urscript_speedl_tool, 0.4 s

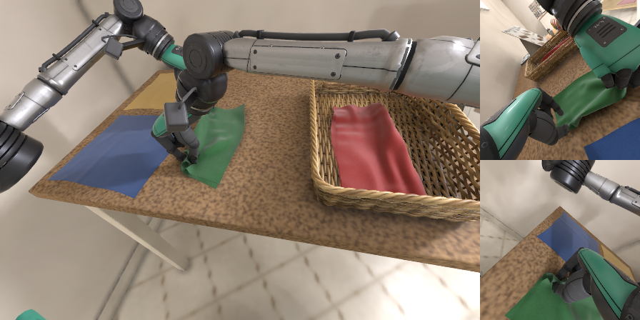R -153 282 275, -1 100 0, -98 -1 22, 0, tips 14 34 124, 17 48 124, 7 45 63, -10 43 56, -22 42 51. L -125 253 435, 5 100 0, -98 5 21, 10, tips 15 -29 124, 16 -64 125, 6 -43 70, -10 -40 61, -21 -39 56. Base. Head 22 28. Camera 1097, -10 73 67, 99 14 0

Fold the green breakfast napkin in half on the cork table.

speedl(in_tool([0.000, 0.000, 0.000, 0.00, 0.00, 0.00]), a=5) # right
rq_move(255) # right
set_thumb([0.000, 0.000, 0.000]) # right
set_index([0.000, 0.000, 0.000]) # right
set_middle([0.000, 0.000, 0.000]) # right
set_ring([0.000, 0.000, 0.000]) # right
set_little([0.000, 0.000, 0.000]) # right
speedl(in_tool([0.020, -0.002, -0.012, 0.05, 0.01, 0.00]), a=5) # left
rq_move(200) # left
set_thumb([0.000, 0.000, 0.000]) # left
set_index([0.000, 0.000, 0.000]) # left
set_middle([0.001, 0.001, 0.003]) # left
set_ring([0.000, 0.000, 0.006]) # left
set_little([0.000, 0.000, 0.000]) # left
set_base([0.000, 0.000, 0.000])
set_head([0.00, 0.00])
